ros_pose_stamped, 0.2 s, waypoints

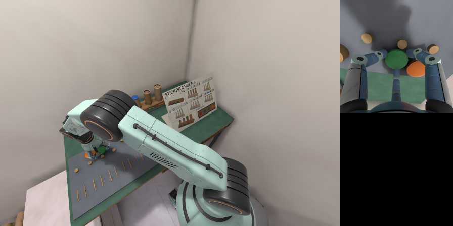R 483 368 25, 1 0 -100, 34 94 1, 49, tips 0 -32 147, 29 17 147, -28 16 147. Base. Camera 34 167 700, 53 -35 -77, -56 -83 0
pose: {position: {x: 0.4829, y: 0.3682, z: 0.0250}, orientation: {x: 0.175, y: 0.985, z: 0.002, w: 0.002}}
gripper: {position: 0.0491}
thumb: {thumb_x: 0.0000, thumb_y: -0.0317, thumb_z: 0.1468}
index: {index_x: 0.0287, index_y: 0.0168, index_z: 0.1468}
middle: {middle_x: -0.0282, middle_y: 0.0164, middle_z: 0.1471}
base: {forward: 0.0000, left: 0.0000, turn_left: 0.000}

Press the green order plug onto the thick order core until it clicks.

pose: {position: {x: 0.4828, y: 0.3682, z: 0.0248}, orientation: {x: 0.175, y: 0.985, z: 0.002, w: 0.002}}
gripper: {position: 0.0320}
thumb: {thumb_x: 0.0000, thumb_y: -0.0168, thumb_z: 0.1408}
index: {index_x: 0.0092, index_y: 0.0053, index_z: 0.1383}
middle: {middle_x: -0.0088, middle_y: 0.0044, middle_z: 0.1376}
